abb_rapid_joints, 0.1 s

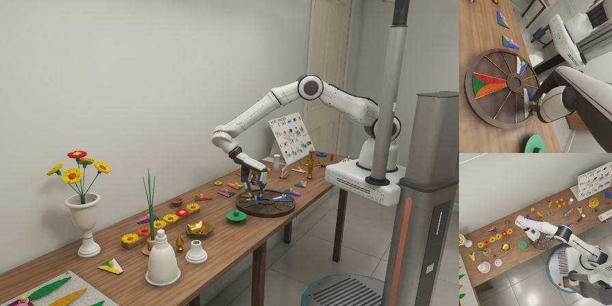R joints -58 57 70 -29 113 131, 315 464 77, -23 10 -97, -47 -88 2, 0, tips 21 55 176, 22 86 177, 10 64 90, -14 61 80, -31 59 73. Torso joints 578. Base. Camera -822 1271 681, 82 -49 -29, -51 -86 1
MoveAbsJ [-57.7,56.9,70.2,-28.6,113.4,130.7], vmax, fine, tool0;
g_MoveTo 0.0;
Set_thumb [21.4,54.6,175.7];
Set_index [22.2,85.8,177.3];
Set_middle [9.7,63.8,89.5];
Set_ring [-14.0,60.5,80.0];
Set_little [-31.1,59.3,72.7];
Set_torso [578.1];
Set_base [0.0,0.0,0.0];

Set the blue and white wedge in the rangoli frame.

MoveAbsJ [-57.4,57.5,69.8,-27.8,113.0,130.7], vmax, fine, tool0;
Set_thumb [22.4,62.9,173.3];
Set_index [23.4,77.8,175.1];
Set_middle [9.6,63.8,89.7];
Set_ring [-14.2,60.4,79.9];
Set_little [-30.6,59.3,72.8];
